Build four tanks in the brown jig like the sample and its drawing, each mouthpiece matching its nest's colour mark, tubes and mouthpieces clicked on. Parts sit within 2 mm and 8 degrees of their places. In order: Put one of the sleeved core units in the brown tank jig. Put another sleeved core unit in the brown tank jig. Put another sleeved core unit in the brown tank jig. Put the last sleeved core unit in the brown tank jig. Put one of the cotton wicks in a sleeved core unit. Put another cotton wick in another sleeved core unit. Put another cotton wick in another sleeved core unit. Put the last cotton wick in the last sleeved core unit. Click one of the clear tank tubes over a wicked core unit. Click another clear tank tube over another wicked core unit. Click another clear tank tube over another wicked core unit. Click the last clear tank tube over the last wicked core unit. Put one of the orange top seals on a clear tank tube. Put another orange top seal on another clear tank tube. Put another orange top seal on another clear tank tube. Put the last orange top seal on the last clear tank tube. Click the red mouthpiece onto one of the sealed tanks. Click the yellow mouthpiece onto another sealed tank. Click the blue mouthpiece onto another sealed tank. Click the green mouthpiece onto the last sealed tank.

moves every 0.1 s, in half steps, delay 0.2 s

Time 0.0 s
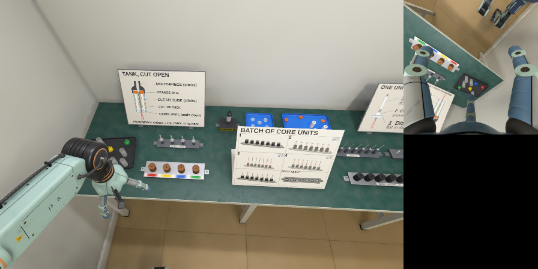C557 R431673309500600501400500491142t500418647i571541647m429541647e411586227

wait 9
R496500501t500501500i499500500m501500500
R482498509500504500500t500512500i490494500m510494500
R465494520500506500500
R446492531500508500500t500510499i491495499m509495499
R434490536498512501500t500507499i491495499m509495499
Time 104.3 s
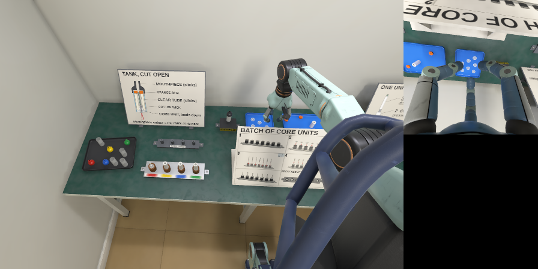C557 R576690395500600500411500546033t500475647i522512647m479512647e593611310

B499463500
B499464500
B500465500
B500467500
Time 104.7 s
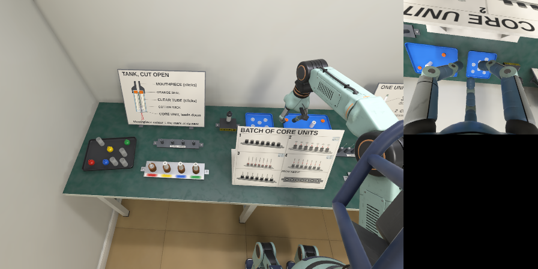C557 R593690394500600500411500546033t500475647i522512647m479512647e609611309

B499469500
B499472500
B499475500
B500479500
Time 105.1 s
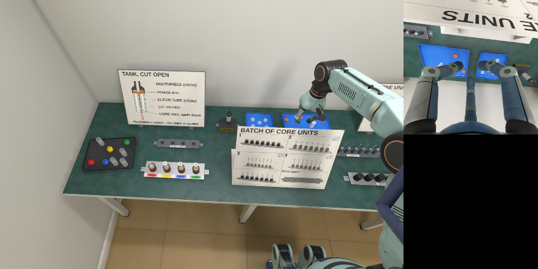C557 R607690393500600500411500546033t500475647i522512647m479512647e622611308

B500483500
B500488500
B500492500
hold
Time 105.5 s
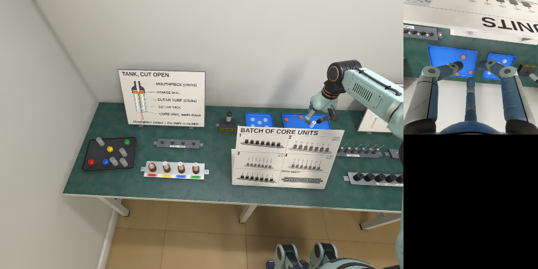C557 R616690392500600500411500546033t500475647i522512647m479512647e630611308

B508499500
B523500500
B538499500
B545498500
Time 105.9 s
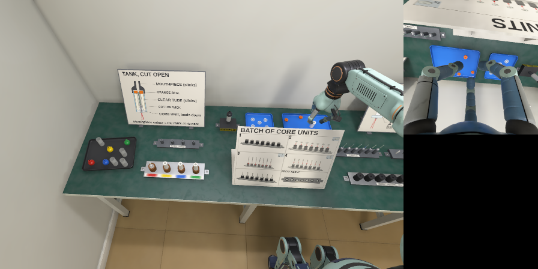C557 R617689393500600500411500546033t500475647i522512647m479512647e631611312

B542498500
B528499500
B511500500
hold
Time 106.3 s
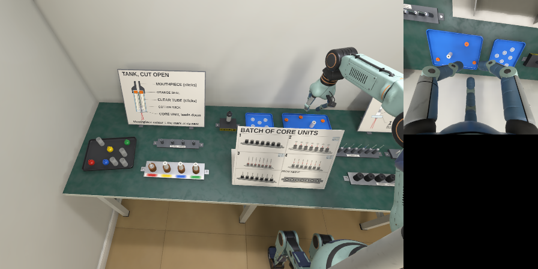C557 R619690413500600499411500546033t500475647i522512647m479512647e633611329

hold
hold
hold
hold
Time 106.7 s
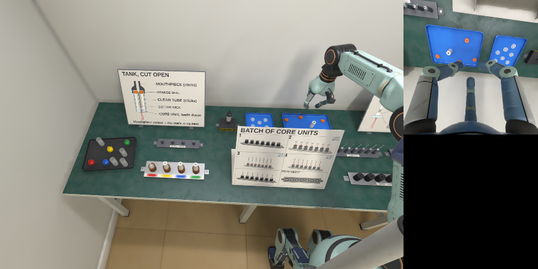C557 R619689413500600500411500546033t500475647i522512647m479512647e633611329

hold
R517516504500502500500
R534536511
R551556517500504500500
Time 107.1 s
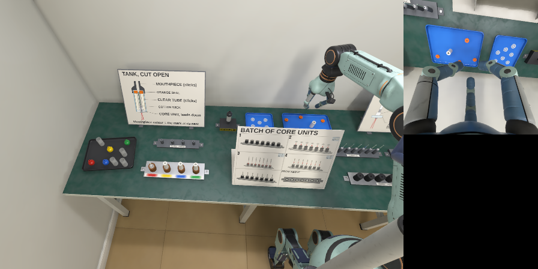C557 R619690413500600500411500546033t500475647i522512647m479512647e633612329

R562568522500506500500
R566580522500506500500
R564584521502506499500
R558588519502506499500
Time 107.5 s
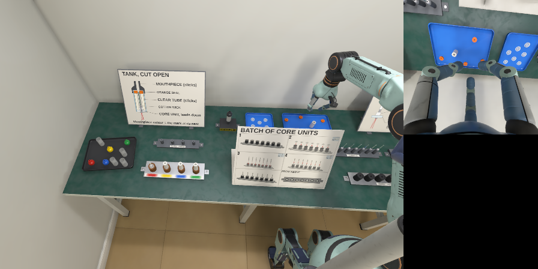C557 R631703417500600499413500549034t500475647i522512647m479512647e638617335

R551590517502506499500
R535582513502506499500
R520570507
R510548503500502500500
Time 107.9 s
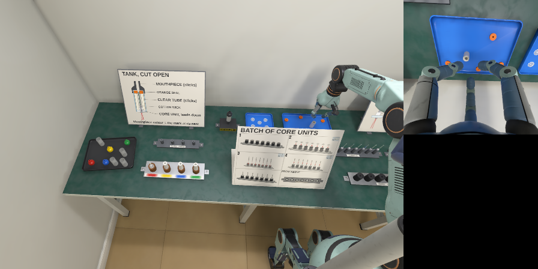C557 R643722421500600500415500553034t500475647i522512647m479512647e642626342

R502528499
R500514500
R500506500
R500502500
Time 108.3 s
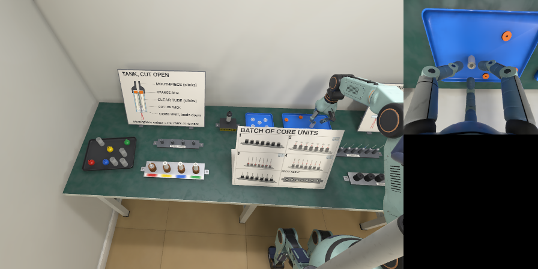C557 R645732422500600500416500554034t500475647i522512647m479512647e643630345

hold
hold
R498504501
R498508501
R498510501
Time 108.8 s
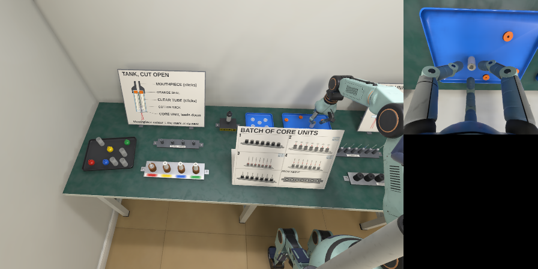C557 R645732422500600500416500554034t500475647i522512647m479512647e643630345

R500514500
R500520500
R500522500
R500518500
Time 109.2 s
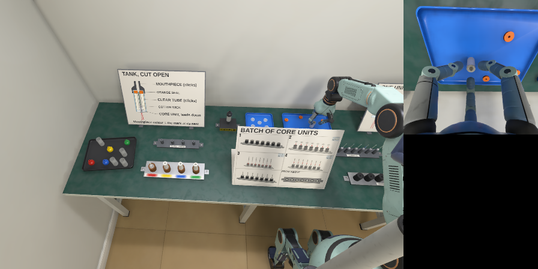C557 R644735422500600500416500554034t500475647i522512647m479512647e643632346

R500512500
R500508500
hold
hold
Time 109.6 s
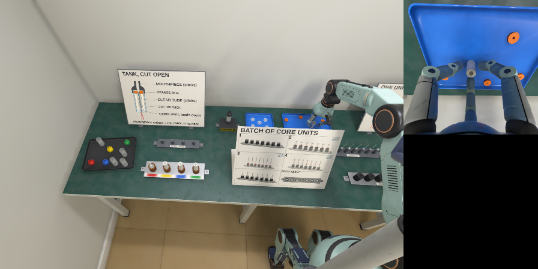C557 R644739422500600500416500554034t500475647i522512647m479512647e643634347

hold
Rt500505500i495498500m505497500
hold
Rt500505500i495497500m506497499
Rt500505500i495497500m506497499
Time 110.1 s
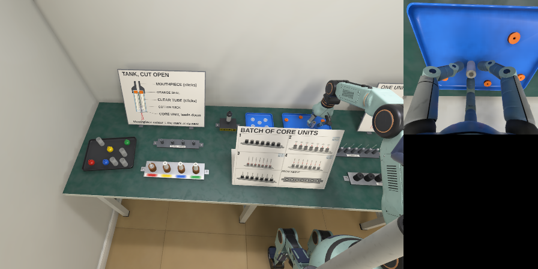C557 R644739422500600500416500554026t500479647i519511647m482510647e643634347

Rt500505500i495497500m505497500
Rt500505500i495497500m504497500
Rt500503500i497498500m502499500
Rt500503498i495497497m505498497
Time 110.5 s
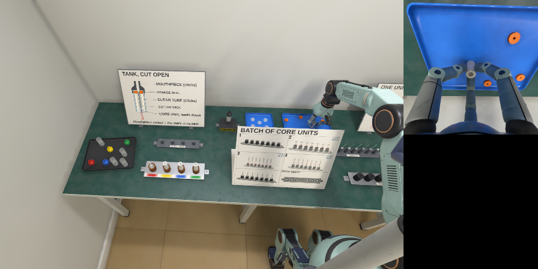C557 R644739422500600500416500554016t500484647i514508647m487508647e643634347

R500502500t500505497i492495495m508496495
Ri492496495
R500492500m506496497
R500478500
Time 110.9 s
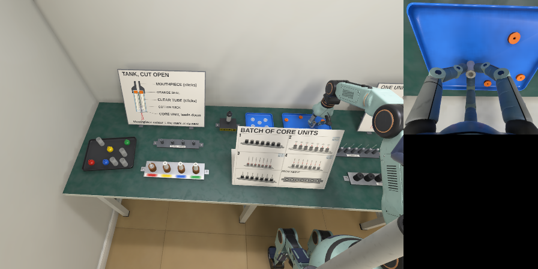C557 R644739422500600500416500554014t500484646i513507647m488507646e643634347

R499458498i493497497
R498436494m507497497
R494420489
R492412484
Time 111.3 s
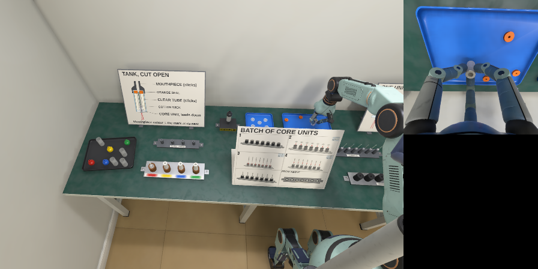C557 R644730422500600500416500554014t500484646i513508646m487507646e642629344

R490406480
R490404478
R489408476
R486412475
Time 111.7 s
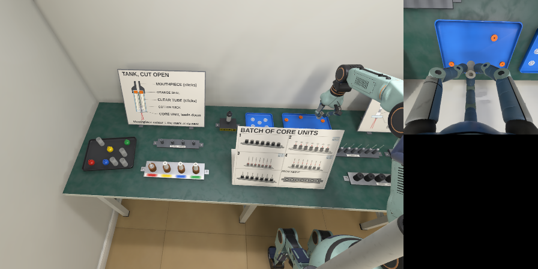C557 R642710417500600500416500554014t500484646i513508647m487507646e641618336

R488424479
R492444484
R496466489
Ri494496497
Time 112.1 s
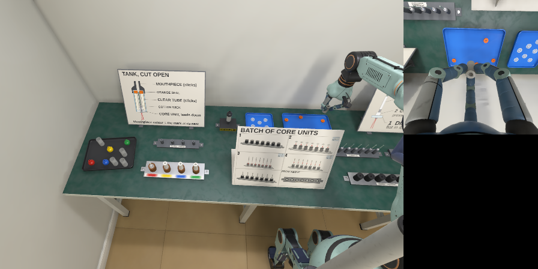C557 R640694413500600500416500554014t500484646i513508647m487507646e641610328

R500498500
hold
hold
B499501500
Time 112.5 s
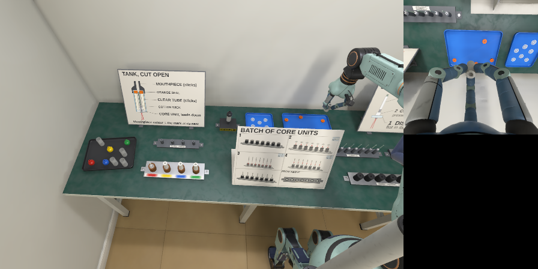C557 R639692412500600500416500554014t500484646i513507647m487507646e641609328

B499504500
B498507500
B497511500
B496516500
B495520500
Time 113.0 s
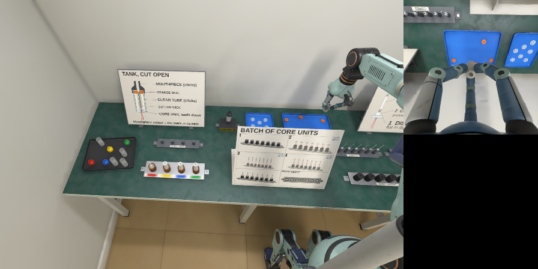C557 R637692412500600500416500554014t500484646i513507647m487507646e638609327

B494523500
B493525500
B492528501
B491531501
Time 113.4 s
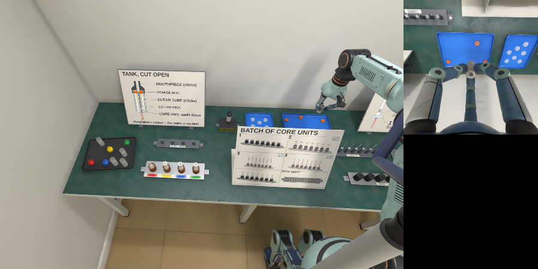C557 R628692410500600500416500554014t500484646i513507647m487507646e628609325

B491533500
B491535500
B490536500
B490537500
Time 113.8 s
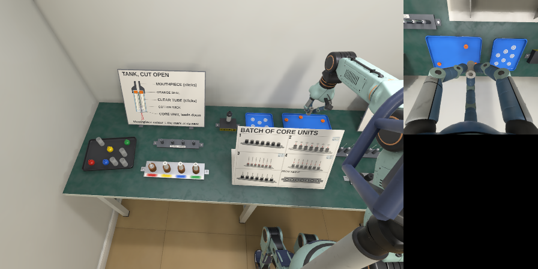C557 R614692406500600500416500554014t500484646i513507647m487507646e613609322

B490538500
B490538501
R498500501 B490537501
B490537500
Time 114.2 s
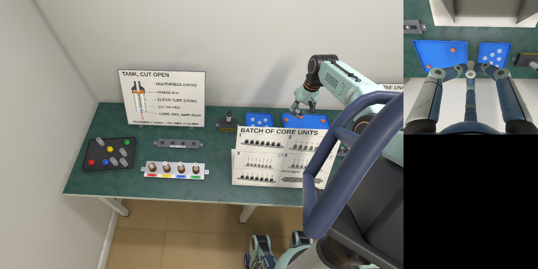C557 R597692403500600500416500554014t500484646i513507647m487507646e596609318

B490536500
B491534500
B492532500
B492529500
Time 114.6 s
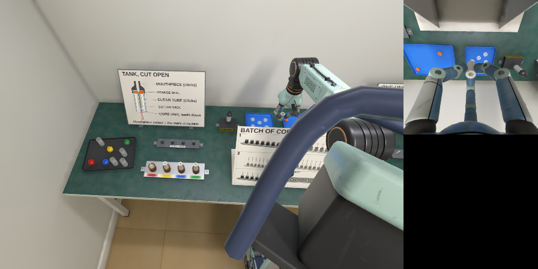C557 R580692399500600500416500554014t500484646i513507647m487507646e580609314

B493526501
B493524501
B494521500
B495517500
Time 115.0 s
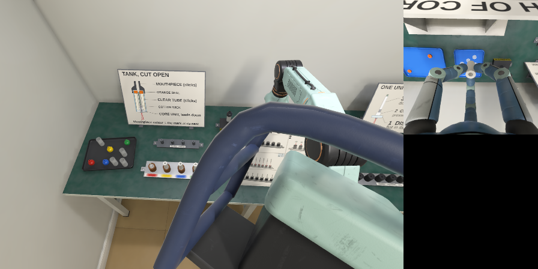C557 R568692396500600500416500554014t500484646i513507647m487507646e568609312

B497514500
B498510500
B498505500
B499502500
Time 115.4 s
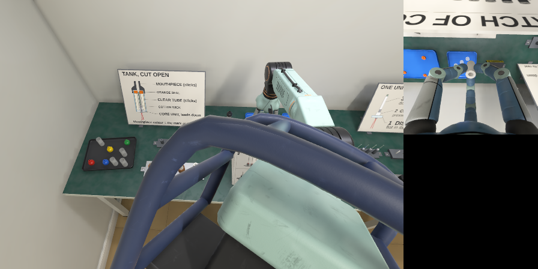C557 R560692395500600500416500554014t500484646i513507647m487507646e562609310

B500502500
B500505500
B500508500
B500512500
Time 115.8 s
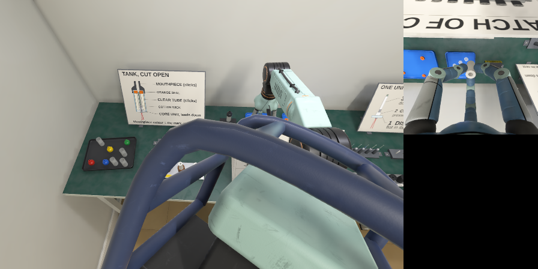C557 R559692395500600500416500554014t500484646i513507647m487507646e560609310

B500515500
B500517500
B500520500
B500523500
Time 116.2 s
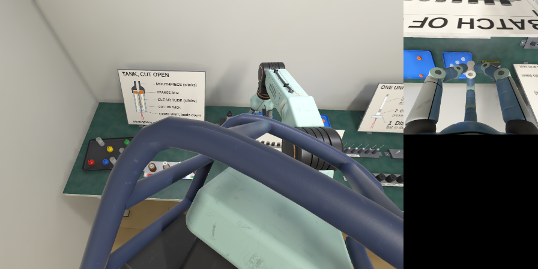C557 R554692395500600500416500554014t500484646i513507647m487507646e554609310

B500525500
B500527500
B500530500
B500532500
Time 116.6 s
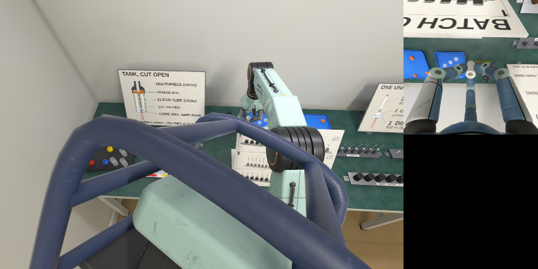C557 R543692395500600500416500554014t500484646i513507647m487507646e543609311

Rm508497496 B500533500
B500534500
B500536500
B500538500
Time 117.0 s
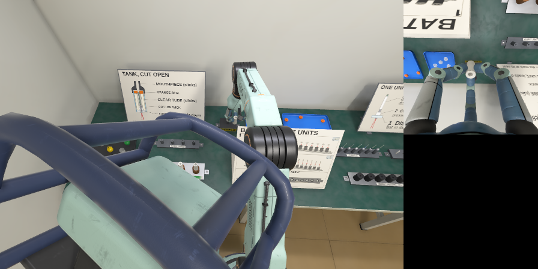C557 R529692396500600500416500554014t500484646i513507647m488507646e529609311

B500539500
B500539500
B500539500
B500539500
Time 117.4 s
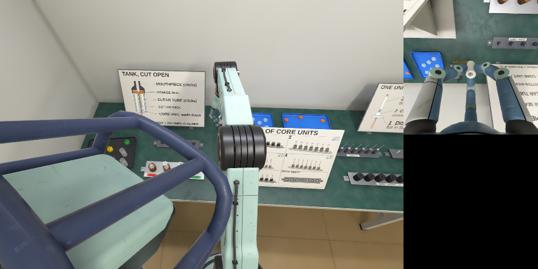C557 R512692397500600500416500554014t500484646i513507647m488507646e512609312

B500539500
B501538500
B501537500
B500537500
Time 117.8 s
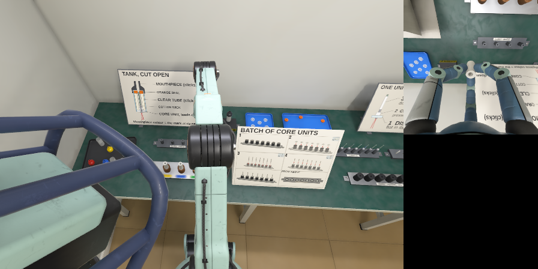C557 R495692397500600500416500554014t500484646i513507647m488507646e495609313

B500536500
B500534500
B500532499
B500530499
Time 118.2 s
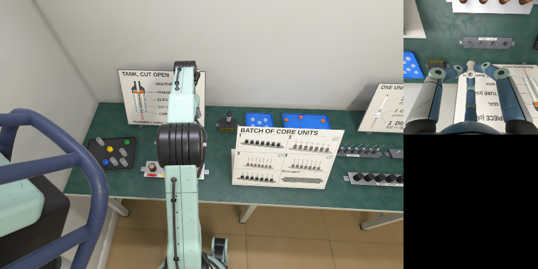C557 R479692398500600500416500554014t500484646i513507647m488507646e479609314

B500529500
Rm506496497 B500526501
B500524500
B500521500
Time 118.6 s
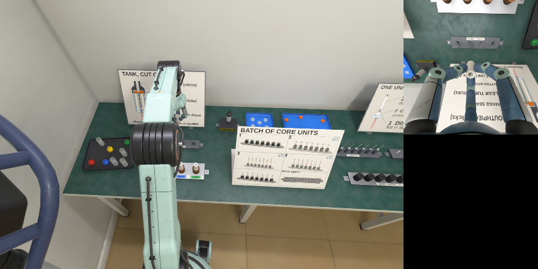C557 R466692399500600500416500554014t500484646i513507647m488507646e467609314

B500519500
B500516500
B500513500
B500509500
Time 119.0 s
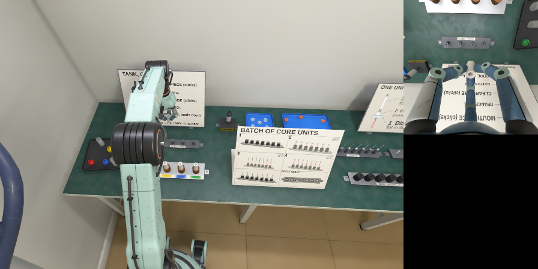C557 R457692399500600500416500554014t500484646i513507647m488507646e458609315

B500506500
B500503500
hold
hold
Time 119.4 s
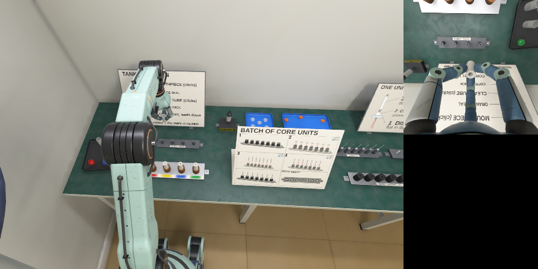C557 R454692399500600500416500554014t500484646i513507647m488507646e455609315

R492506479
R479512457
R468518433
R460524417
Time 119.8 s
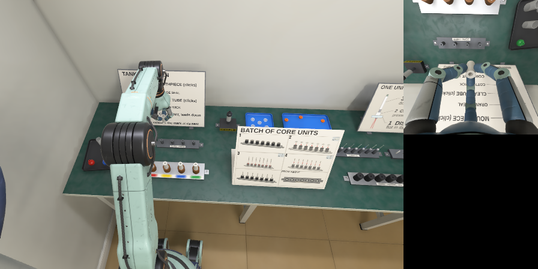C557 R452693396500600500416500554014t500484646i513507647m488507646e455606311

R457530409
R457534409
R458542413
R461550421
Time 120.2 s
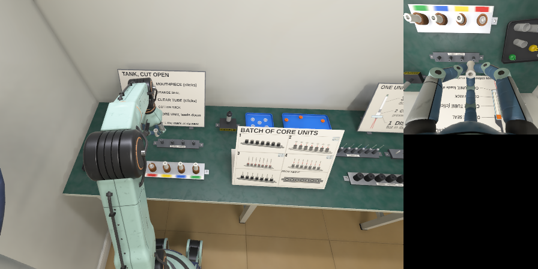C557 R444699378500600500416500554014t500484646i513507647m488507646e452598299

R470554439
R480552458
R490540480
R498524494
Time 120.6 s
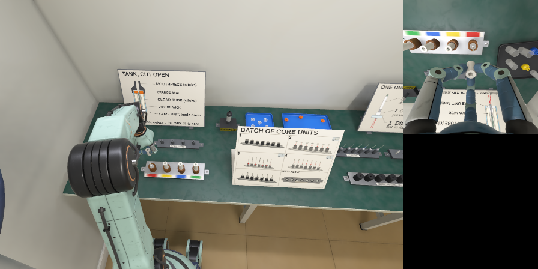C557 R436710363500600500416500554014t500484646i513507647m488507646e451596295

R500514500
R500508500
hold
hold
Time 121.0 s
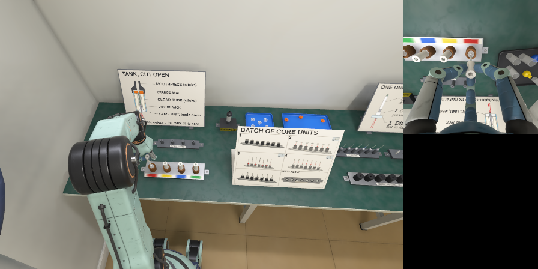C557 R436715361500600500416500554014t500484646i513507647m488507646e450597297

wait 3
R499504498
R499510496
R499512498
R500510500
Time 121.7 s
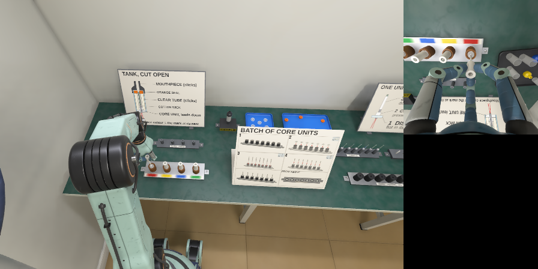C557 R436716361500600500416500554014t500484646i513507647m488507646e450597297

R500510500
R500512500
R500518500
R500524500
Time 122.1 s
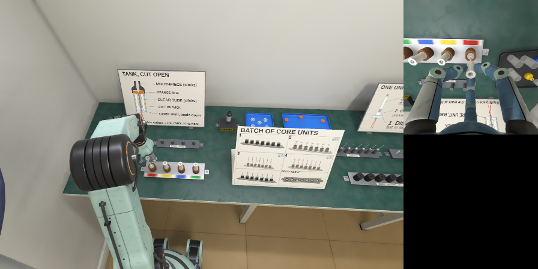C557 R435718361500600500416500554014t500484646i513507647m488507646e450598298

R500526500
R500526500
R500526500
R499526498
